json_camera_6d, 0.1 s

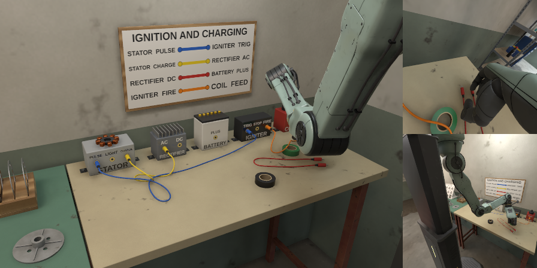R 365 36 1125, 3 82 57, 85 28 -45, 14, tips 22 33 129, 23 80 131, 8 52 89, -13 48 80. Base. Camera 562, 1 -91 -42
{"arm": {"position": [0.365, 0.036, 1.125], "rotation": [0.525, -0.498, 0.690, 0.851, 0.280, -0.445], "gripper": 0.014, "thumb": [0.022, 0.033, 0.129], "index": [0.023, 0.080, 0.131], "middle": [0.008, 0.052, 0.089], "ring": [-0.013, 0.048, 0.080]}, "base": [0.000, 0.000, 0.000]}

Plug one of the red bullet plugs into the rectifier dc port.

{"arm": {"position": [0.386, 0.053, 1.118], "rotation": [0.587, -0.480, 0.652, 0.808, 0.296, -0.510], "gripper": 0.015, "thumb": [0.023, 0.033, 0.129], "index": [0.023, 0.080, 0.131], "middle": [0.008, 0.053, 0.089], "ring": [-0.013, 0.048, 0.080]}, "base": [0.000, 0.000, 0.000]}
